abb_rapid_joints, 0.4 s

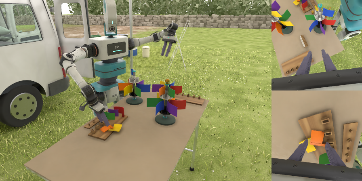R joints 92 59 -123 61 -50 62 81, 511 -442 851, 7 34 -94, -100 9 -4, 66. L joints 115 74 -89 94 -57 104 -63, 399 341 1159, -2 -42 -91, -100 5 1, 38. Torso joints 403. Base. Camera 1439 -1085 1527, -65 66 -38, 71 70 -1
T_ROB_R: MoveAbsJ [91.7,59.2,-122.8,60.8,-49.6,62.2,81.2], vmax, fine, tool0;
T_ROB_R: g_MoveTo 65.9;
T_ROB_L: MoveAbsJ [114.6,74.1,-89.4,94.3,-56.7,103.8,-62.6], vmax, fine, tool0;
T_ROB_L: g_MoveTo 37.6;
Set_torso [402.9];
Set_base [0.0,0.0,0.0];

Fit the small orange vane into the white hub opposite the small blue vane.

T_ROB_R: MoveAbsJ [88.0,55.5,-121.5,53.8,-46.4,65.3,77.9], vmax, fine, tool0;
T_ROB_L: MoveAbsJ [114.6,74.3,-89.3,94.5,-56.7,103.8,-62.5], vmax, fine, tool0;
Set_base [-0.2,0.0,0.0];
